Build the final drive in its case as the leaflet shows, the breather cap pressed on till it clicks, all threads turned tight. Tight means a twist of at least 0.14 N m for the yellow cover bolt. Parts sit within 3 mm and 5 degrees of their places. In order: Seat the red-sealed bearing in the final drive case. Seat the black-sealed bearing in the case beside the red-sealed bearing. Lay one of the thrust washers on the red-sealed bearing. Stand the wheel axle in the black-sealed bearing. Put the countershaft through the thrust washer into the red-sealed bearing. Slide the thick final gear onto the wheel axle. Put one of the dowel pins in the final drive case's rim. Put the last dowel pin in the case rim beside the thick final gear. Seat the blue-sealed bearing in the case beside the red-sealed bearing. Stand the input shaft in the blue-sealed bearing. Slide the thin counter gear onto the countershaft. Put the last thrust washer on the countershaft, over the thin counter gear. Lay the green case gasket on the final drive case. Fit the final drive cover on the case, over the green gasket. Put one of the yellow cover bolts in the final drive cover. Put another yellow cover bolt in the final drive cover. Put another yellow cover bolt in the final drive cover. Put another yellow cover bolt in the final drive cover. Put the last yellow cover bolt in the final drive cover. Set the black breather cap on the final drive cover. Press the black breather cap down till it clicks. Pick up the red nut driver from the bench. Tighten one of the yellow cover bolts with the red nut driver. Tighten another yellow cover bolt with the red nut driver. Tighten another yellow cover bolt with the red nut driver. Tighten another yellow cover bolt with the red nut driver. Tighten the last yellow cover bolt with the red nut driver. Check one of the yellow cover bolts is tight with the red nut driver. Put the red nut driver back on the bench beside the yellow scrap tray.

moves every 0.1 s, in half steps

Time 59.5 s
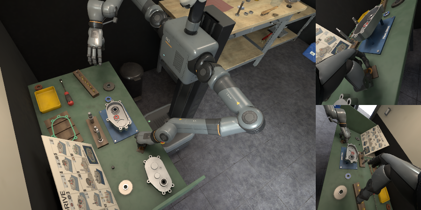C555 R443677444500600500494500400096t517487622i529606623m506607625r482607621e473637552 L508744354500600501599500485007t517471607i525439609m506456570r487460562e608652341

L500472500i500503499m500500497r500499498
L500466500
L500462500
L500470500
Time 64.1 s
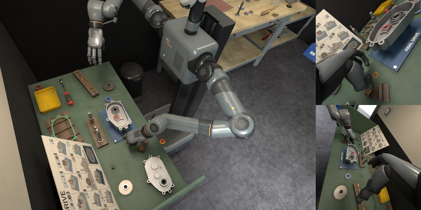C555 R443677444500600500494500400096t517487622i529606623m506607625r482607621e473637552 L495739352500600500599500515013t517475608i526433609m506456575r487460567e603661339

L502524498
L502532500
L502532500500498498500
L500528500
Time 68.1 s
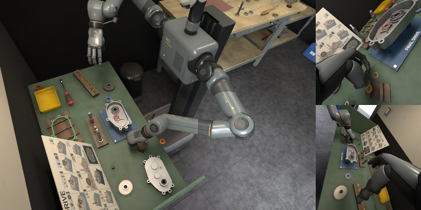C555 R443677444500600500494500400096t517487622i529606623m506607625r482607621e473637552 L495739352501600500599499516000t517461607i524450609m506456567r487459560e602660338

Lr500500501
Li500502499
L502508500500500502500t500502500i500497500m500500502r500500502
L502518500500500506500t500509501i501489501m500500505r500501504
L502522500t500514501i502483500m500500506r500501505
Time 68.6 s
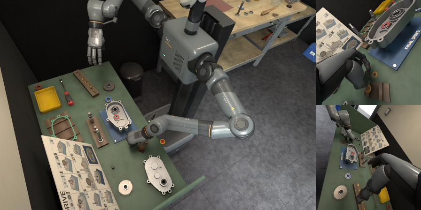C555 R443677444500600500494500400096t517487622i529606623m506607625r482607621e473637552 L496741352499600500599501515000t517463608i525447609m506456570r487459562e603662339

L504520500500502504500t500513501m500500505r500501505
L502512500
Lt500503499
Li500499500
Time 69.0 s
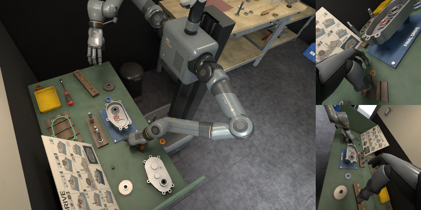C555 R443677444500600500494500400096t517487622i529606623m506607625r482607621e473637552 L496744352497600500599503515015t517475608i526432609m506456575r487460567e604664339

hold
hold
L500498500500494500500t500499500i500501500
L500498500500490500500
L502498500500484500500
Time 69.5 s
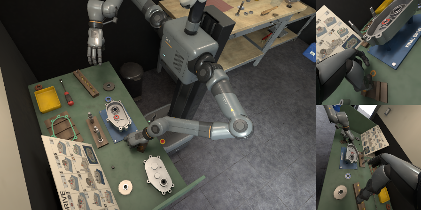C555 R443677444500600500494500400096t517487622i529606623m506607625r482607621e473637552 L496744352497600500598503520014t517475608i526433609m506456575r487460567e604664339

L502496500500480500500
L502496500500474500500
L500496500502468500500
L500494500500466500500
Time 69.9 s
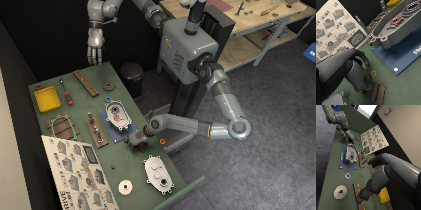C555 R443677444500600500494500400096t517487622i529606623m506607625r482607621e473637552 L496743352497600500591503540014t517475608i526433609m506456575r487460567e604668340

L502492502500464500500
L502492502500464498500e486520499
L502494502500464498500
L502492500500464500500
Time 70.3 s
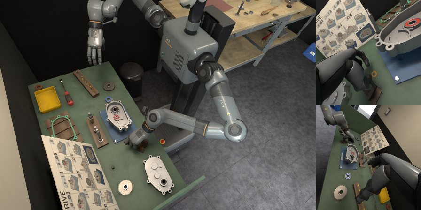C555 R443677444500600500494500400096t517487622i529606623m506607625r482607621e473637552 L497741352498600500577502564013t517475608i526433609m506456575r487460567e602673340

L502492500500464500500
L500492502498464498500
L500494502498464498500
L502496500500466500500
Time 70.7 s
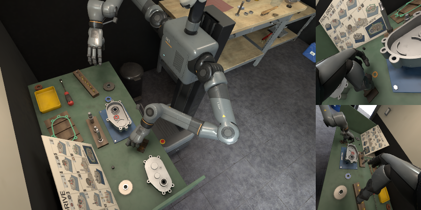C555 R443677444500600500494500400096t517487622i529606623m506607625r482607621e473637552 L497739352498600499557502582013t517475608i526433609m506456575r487460567e597680340

L500494500500468500500
L500494500500472498500
L500496502500478498500e478514500
L502498502500484500500
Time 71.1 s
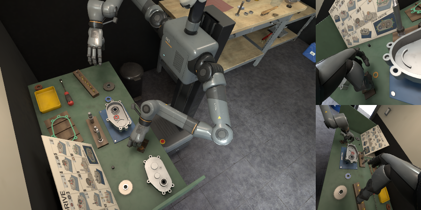C555 R443677444500600500494500400096t517487622i529606623m506607625r482607621e473637552 L497738353499600499540501592013t517475608i526433609m506456575r487460567e592685341

L500498500498490500500
hold
L500500500500498500500
hold
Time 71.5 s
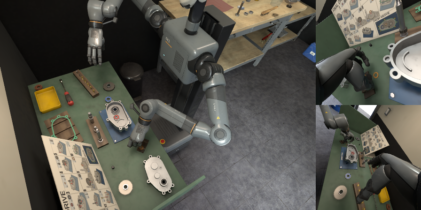C555 R443677444500600500494500400096t517487622i529606623m506607625r482607621e473637552 L497738352499600499536502593013t517475608i526433609m506456575r487460567e591686341

hold
L500514500
L500526500
L502532500
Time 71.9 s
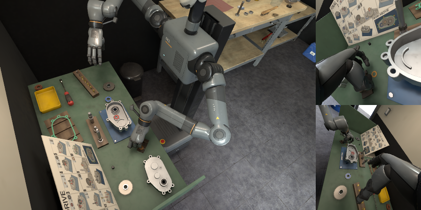C555 R443677444500600500494500400096t517487622i529606623m506607625r482607621e473637552 L497742352499600499536502593013t517475608i526433609m506456575r487460567e591687342

L502532500
L500530500
L500524500
L500520500
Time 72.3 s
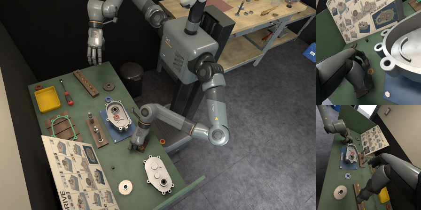C555 R443677444500600500494500400096t517487622i529606623m506607625r482607621e473637552 L497748352499600499536502593013t517475608i526433609m506456575r487460567e591690343

L500514500
L500508500
hold
L502504500500500498500
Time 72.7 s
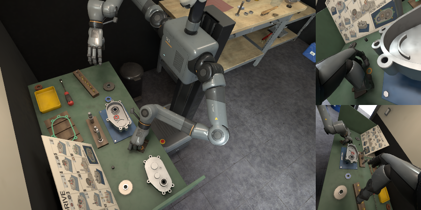C555 R443677444500600500494500400096t517487622i529606623m506607625r482607621e473637552 L497749353499600499536502593013t517474607i526433609m506456575r487460567e591690343

Lt500498501i500503500
Lt500496501i499505500
hold
Li499505500
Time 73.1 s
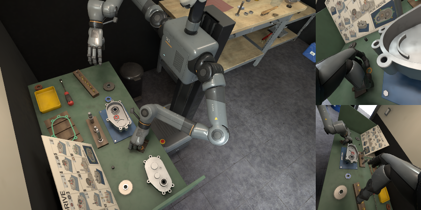C555 R443677444500600500494500400096t517487622i529606623m506607625r482607621e473637552 L497749353499600499536501593008t517471607i525438609m506456575r487460567e591690343

Lt500498500i499505500
Lt500498500i500505500
L500504498t500502500i500501500
Lt501499499i500502498m500500499r500500499
Lt501497499i500503498m500500497r500500497
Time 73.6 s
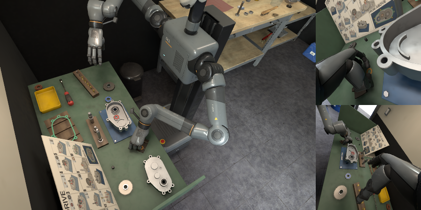C555 R443677444500600500494500400096t517487622i529606623m506607625r482607621e473637552 L497749353499600499536502593007t517471607i525440609m506456574r487460566e591690343

hold
Lm500500497r500500497
L500496498m500500497r500500497
L500488498
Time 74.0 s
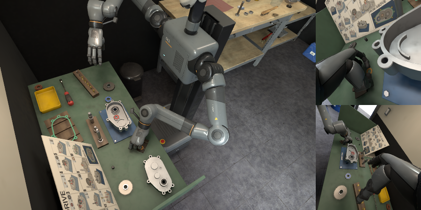C555 R443677444500600500494500400096t517487622i529606623m506607625r482607621e473637552 L497749352499600499536501593006t517471607i525440609m506456570r487460562e591690343

L500476498t500496499i499505498m500500497r500500497
L500468500e501482490
L500462502m500500497r500499498
L500462502
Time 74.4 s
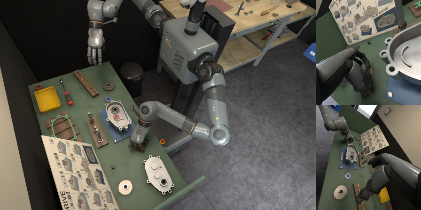C555 R443677444500600500494500400096t517487622i529606623m506607625r482607621e473637552 L497741353499600499536501593006t517471608i525441609m506456567r487459560e591687342

L500476500
Lm500499498r500499499
hold
L500500500
hold
L498494502500504500500
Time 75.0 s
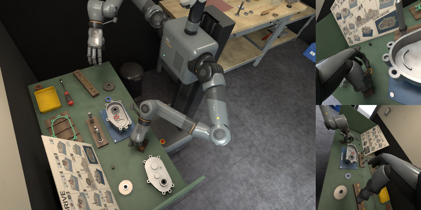C555 R443677444500600500494500400096t517487622i529606623m506607625r482607621e473637552 L497739352499600499536501593007t517471608i525441609m506455565r487458559e591686341

L496488506500510500500
L493482508500516500500
L489478509500522500500
L487470513502530500500
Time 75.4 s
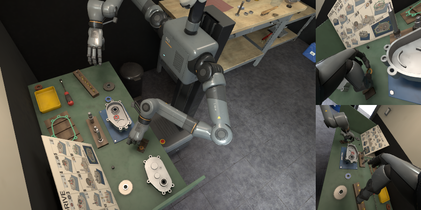C555 R443677444500600500494500400096t517487622i529606623m506607625r482607621e473637552 L496736354499600499547502588007t517471608i525441609m506455565r487458559e591684340

L485464517502534502500
L483462519502536502500
L483462519500536500500
L483464517500538500500e507462490
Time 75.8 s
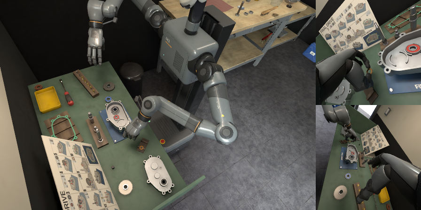C555 R443677444500600500494500400096t517487622i529606623m506607625r482607621e473637552 L492729357499600500566501575007t517471608i525441609m506455565r487458559e593678339

L483468515502538500500
L485470515502538500500
L485472517502538500500
L478470524502538502500
